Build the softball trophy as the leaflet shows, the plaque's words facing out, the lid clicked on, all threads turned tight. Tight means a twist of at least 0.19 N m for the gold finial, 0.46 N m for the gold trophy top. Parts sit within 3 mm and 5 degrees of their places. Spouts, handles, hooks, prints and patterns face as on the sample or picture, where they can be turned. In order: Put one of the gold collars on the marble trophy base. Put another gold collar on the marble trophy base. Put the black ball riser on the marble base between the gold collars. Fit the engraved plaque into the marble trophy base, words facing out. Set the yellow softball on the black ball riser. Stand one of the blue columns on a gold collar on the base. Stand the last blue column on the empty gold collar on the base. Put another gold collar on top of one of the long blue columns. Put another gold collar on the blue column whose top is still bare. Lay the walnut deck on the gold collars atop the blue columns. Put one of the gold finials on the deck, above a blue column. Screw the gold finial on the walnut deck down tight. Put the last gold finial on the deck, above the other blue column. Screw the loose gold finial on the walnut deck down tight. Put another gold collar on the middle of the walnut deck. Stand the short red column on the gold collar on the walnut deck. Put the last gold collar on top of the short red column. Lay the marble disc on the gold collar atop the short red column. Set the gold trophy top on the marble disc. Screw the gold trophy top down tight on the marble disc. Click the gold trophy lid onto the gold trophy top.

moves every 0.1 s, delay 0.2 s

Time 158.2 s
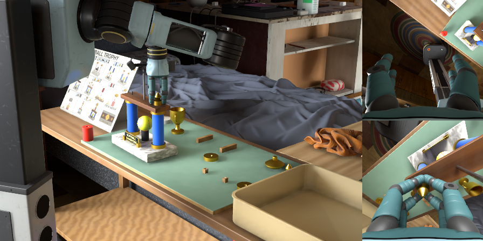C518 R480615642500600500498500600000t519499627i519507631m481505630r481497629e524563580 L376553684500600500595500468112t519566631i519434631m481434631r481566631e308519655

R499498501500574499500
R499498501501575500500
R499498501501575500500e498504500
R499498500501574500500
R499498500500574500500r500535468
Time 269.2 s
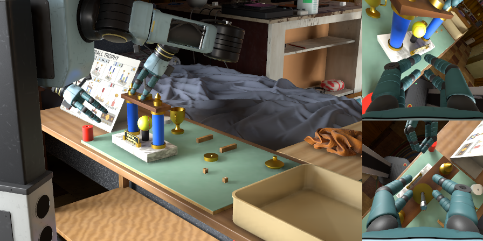C518 R465612659448585510516498599038t518473631i519527631m481528631r481472631e524560583 L431632661580550465492451413005t519511631i519490631m481488631r481511631e321574658

hold
Rm500486497
Rt500494500i500506500m500492498r500507498 L499500498
Rt500490500i500510500m500497499r500502499 L494500492
R500498499m500499499r500500499 L487500484
R500490499m500500499r500498500 L476500472
R499480499i500503500m500501499r500497500 L467499461e468489486
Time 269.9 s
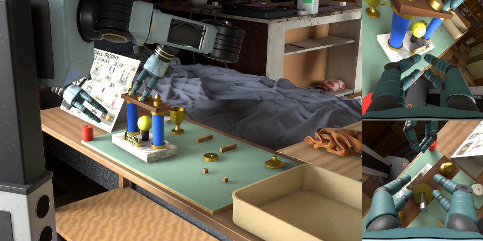C518 R465613659449585510516498599047t518468631i519531631m481529631r481472631e524560583 L431632661580550465492451413005t519511631i519490631m481488631r481511631e320574658

R496466500500499498500m500503499r500497500 L459499452
R491456502500498497500m500504500r500496500 L456499448
R482458507499496494500m500506501r500495500 L455499447
R472468511499494492500m500505501r500495501 L458499450
R461488517498492488500m500504501e480495550 L466499459
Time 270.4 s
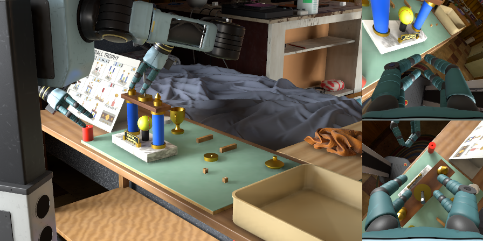C518 R465605659450586510516498599057t518463631i519537631m481532630r481468631e524558584 L419632647580550466493451413005t519511631i519490631m481488631r481511631e308570652

R452506521498490485500r500498500e470498560 L474499469
R445521523499488483500r500499500e460501565 L484500480
R442528524500487481500e452501565
R440532524501487481500
R439534524501487481500
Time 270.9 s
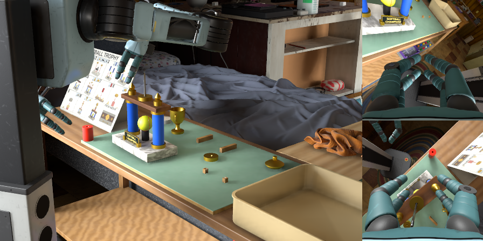C518 R451600665462593502505499600058t518463631i519537631m481537631r481463631e517556602 L407632633580550466493451413005t519511631i519490631m481488631r481511631e298565644

R440536524502487481500
R442539523502488482500
R449546520503489484500
R457553516503491486500
R470558511503493490500
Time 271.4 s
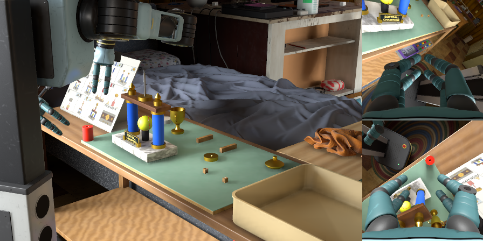C518 R429613674486599498487501599058t518463631i519537631m481537631r481463631e493557624 L406632632580550465492451413005t519511631i519490631m481488631r481511631e297565643

R481559506503495494500
R490550503502497497500e474518500
R496539500
R499524499 L501499499
R500513499
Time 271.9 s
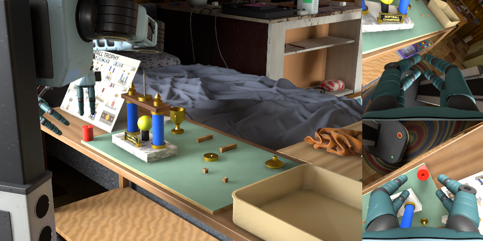C518 R417634679500600499478501598058t518463631i519537631m481537631r481463631e473564629 L406632632580549465492451413005t519511631i519490631m481488631r481511631e297565643

hold
hold
hold
hold
hold
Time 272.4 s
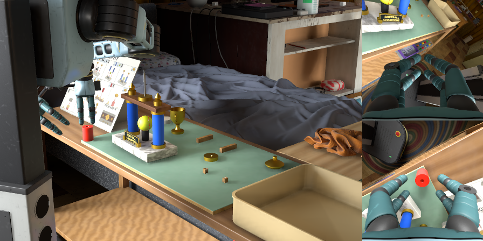C518 R417640680500600500478500598058t518463631i519537631m481537631r481463631e471566629 L406632632580549465492451413005t519511631i519490631m481488631r481511631e297565643

hold
L502500498
R502500498
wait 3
R501499499
hold
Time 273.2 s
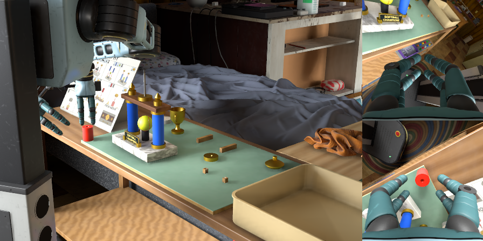C518 R417640680500600500478500598058t518463631i519537631m481537631r481463631e472566629 L406632632580549465492451413005t519511631i519490631m481488631r481511631e297565644

hold
R501506499t500505500i500495500m500495500r500505500
R500514499
R500521499t500505500i500495500r500505500
R500523499t500505500i500495500m500495500r500505500
R501521499501500500500t500505500i500495500m500495500r500505500
R500517498t500504499i500494499m500494499r500506499
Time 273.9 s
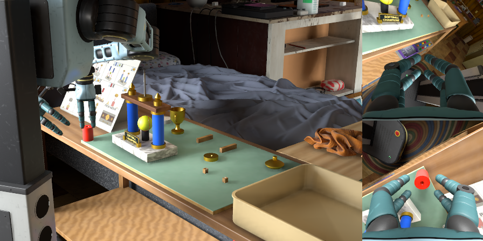C518 R417644680500600500478500598048t518468631i519532631m481532631r481467631e470568628 L406632632580549465492451413005t519511631i519490631m481488631r481511631e297565644

R501511498t500515496i500478494m500478494r500522494
Rt500506498i500491498m500490498r500509498
R501502499t500498501i500503501m500503501r500497501
hold
hold
